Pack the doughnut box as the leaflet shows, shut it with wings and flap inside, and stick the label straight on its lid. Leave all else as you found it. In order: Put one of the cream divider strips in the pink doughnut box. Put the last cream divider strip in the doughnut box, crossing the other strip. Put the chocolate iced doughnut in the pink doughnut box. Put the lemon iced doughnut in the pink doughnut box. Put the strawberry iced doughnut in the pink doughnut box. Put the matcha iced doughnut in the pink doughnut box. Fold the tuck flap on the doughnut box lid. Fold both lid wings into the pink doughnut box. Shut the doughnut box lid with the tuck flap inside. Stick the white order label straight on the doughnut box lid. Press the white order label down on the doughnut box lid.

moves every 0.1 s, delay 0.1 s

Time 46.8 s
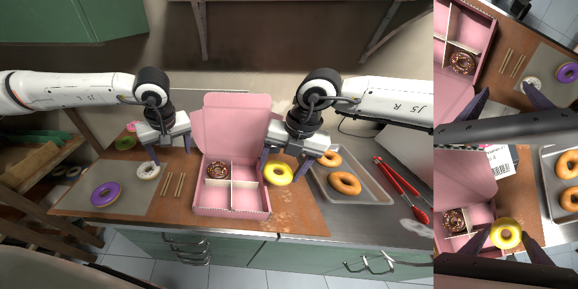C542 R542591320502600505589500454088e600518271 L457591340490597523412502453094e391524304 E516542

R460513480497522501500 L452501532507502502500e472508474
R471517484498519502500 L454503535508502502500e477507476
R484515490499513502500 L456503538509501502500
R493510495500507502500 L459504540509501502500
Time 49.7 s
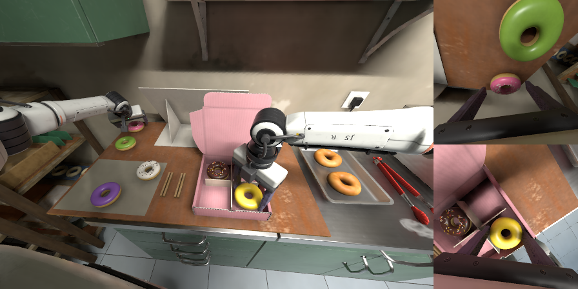C542 R523608311500600500565500424088e589524279 L387611418472577558410500457110e393539307 E516542

R500510500
R500506500
L500500500
hold
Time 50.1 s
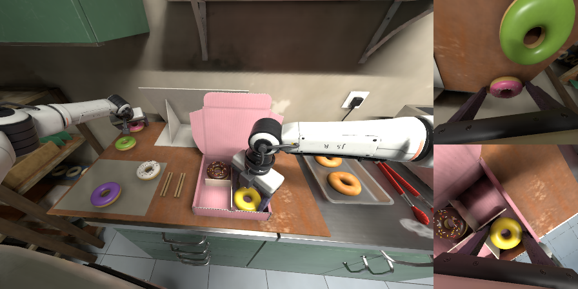C542 R523613311500600500565500424088e588527279 L386614418472577558410500457110e395540308 E516542

hold
hold
R500500500500500500505 L500500500500501500476
hold
hold
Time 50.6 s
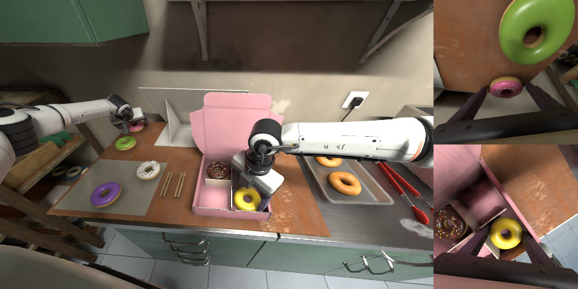C542 R523613311500600500565500424091e588527279 L386614418473576558410500457110e395540308 E516542

hold
hold
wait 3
R500499500
R500496500
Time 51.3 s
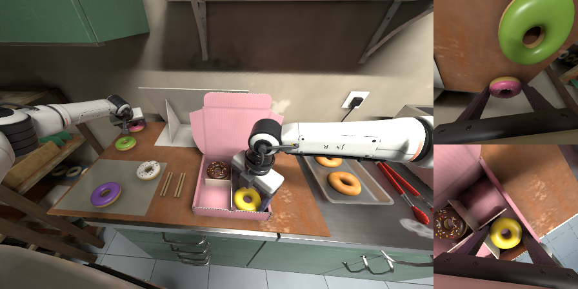C542 R523613311500600500565500424093e588527279 L386614418473576558410500457088e394540308 E516542

R500489500 L500499500
R500481500 L500497500
R502472499501502500500 L501491499
R505465499501505500500 L502481497
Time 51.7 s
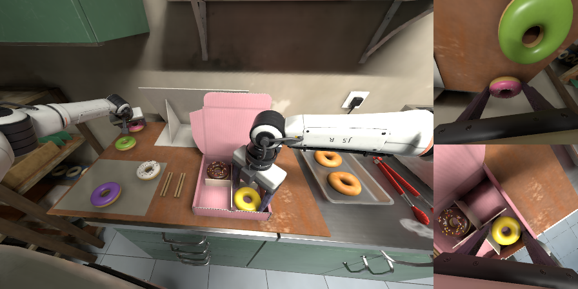C542 R523607311500600500564500424093e589524279 L386613418473577558410500457088e394540308 E516542

R513462498502512500500 L505474490499500499500
R523463497504520499500 L510473480498500498500
R533467496505525500500e527477474 L516475469498501497500
R542471495506527501500e533481467 L522480458497501496500
